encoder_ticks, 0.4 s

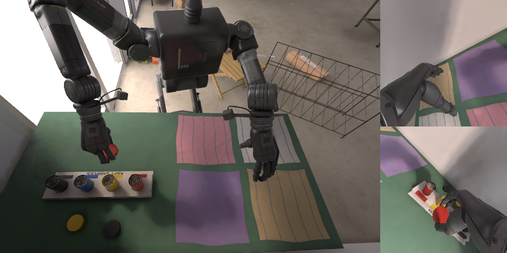R joints 1 144 -19 126 95 -12 47, 415 -384 952, 0 0 -100, 100 -3 0, 41, tips 16 15 124, 24 71 125, 6 72 125, -11 42 56, -22 42 51. L joints 71 6 -35 93 22 -112 38, 575 59 987, 0 0 -100, -100 0 0, 96, tips 15 12 123, 21 -106 124, 4 -106 125, -13 -107 122, -28 -104 102. Torso joints 218. Base. Camera 739 -220 1529, -52 19 -83, 26 96 6
2061,3684,1830,3481,3128,1912,2583,41,16,15,124,24,71,125,6,72,125,-11,42,56,-22,42,51,2857,2118,1652,3108,2296,771,2485,96,15,12,123,21,-106,124,4,-106,125,-13,-107,122,-28,-104,102,218,0,0,2048

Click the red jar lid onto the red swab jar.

1890,3602,2109,3378,3013,1724,2758,27,17,44,118,23,57,122,6,58,121,-11,43,56,-21,41,52,2858,2118,1653,3109,2296,770,2485,96,15,12,123,21,-106,124,4,-106,125,-13,-107,122,-28,-104,102,218,0,0,2048
